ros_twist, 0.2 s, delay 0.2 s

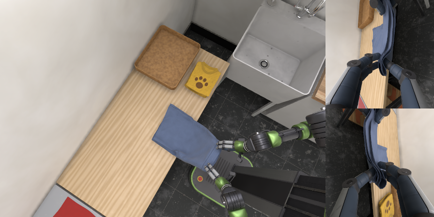R 279 -62 203, 74 37 -56, 60 0 80, 0, tips 0 -13 146, 12 4 147, -12 5 148. L 279 65 203, 74 -37 -55, -60 0 -80, 0, tips 0 11 146, 12 -6 147, -12 -6 147. Base. Camera 509 154 1373, 12 -20 -97, -86 -51 0

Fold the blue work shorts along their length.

right_twist: {linear: {x: -0.032, y: -0.001, z: 0.008}, angular: {x: -0.01, y: -0.19, z: 0.00}}
right_gripper: {position: 0.000}
right_thumb: {thumb_x: 0.000, thumb_y: 0.000, thumb_z: 0.000}
right_index: {index_x: 0.000, index_y: 0.000, index_z: 0.000}
right_middle: {middle_x: 0.000, middle_y: 0.000, middle_z: 0.000}
left_twist: {linear: {x: -0.029, y: 0.002, z: 0.010}, angular: {x: 0.00, y: -0.19, z: 0.00}}
left_gripper: {position: 0.000}
left_thumb: {thumb_x: 0.000, thumb_y: 0.000, thumb_z: 0.000}
left_index: {index_x: 0.000, index_y: 0.000, index_z: 0.000}
left_middle: {middle_x: 0.000, middle_y: 0.000, middle_z: 0.000}
cmd_vel: {linear: {x: 0.000, y: 0.000}, angular: {z: 0.00}}
